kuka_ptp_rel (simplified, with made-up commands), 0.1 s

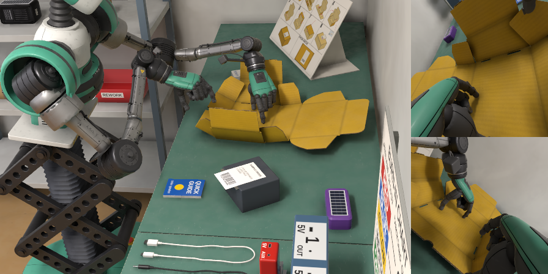R joints 46 6 -69 121 -14 -106 65, 413 89 103, 29 5 -96, 96 1 29, 51, tips 15 2 124, 15 92 126, 6 44 74, -10 40 66, -21 39 59. L joints 50 28 -26 76 68 -82 -51, 586 174 16, -1 -1 -100, -36 93 0, 53, tips 16 0 124, 15 -93 125, 6 -43 73, -10 -41 64, -21 -39 58. Torso joints 202. Base. Camera 708 -1508 982, -15 84 -53, 99 13 -8

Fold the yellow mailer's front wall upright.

R: PTP_REL {A1 0.36, A2 -1.44, A3 -1.08, A4 -2.86, A5 -1.05, A6 0.86, A7 0.43}
L: PTP_REL {A1 0.00, A2 -0.01, A3 0.00, A4 -0.05, A5 0.00, A6 0.01, A7 -0.04}
L: GRIP(52.9)
